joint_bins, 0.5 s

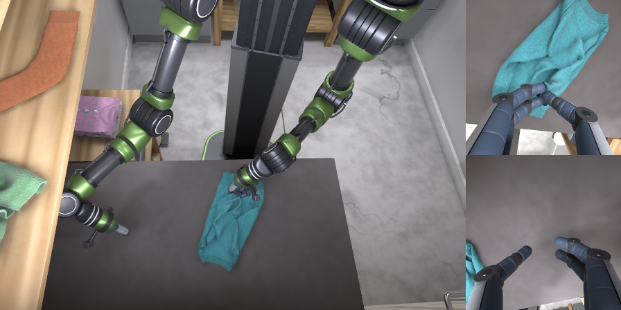R joints 27 27 68 46 -107 80, 583 -380 120, 2 11 -99, -15 -98 -11, 36, tips 0 -27 146, 12 26 147, -12 26 147. L joints -30 -17 119 26 -60 137, 377 0 119, 15 -10 -98, 40 -90 15, 0, tips 0 6 143, 12 -6 145, -12 -6 145. Torso joints 721. Base. Camera 734 -39 1186, -42 -1 -91, -17 98 7

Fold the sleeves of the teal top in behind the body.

128 128 128 128 128 128 72 128 128 128 128 128 128 128 128 128 126 105 123 113 174 176 1 128 128 128 128 128 128 128 128 128 128 128 128 128
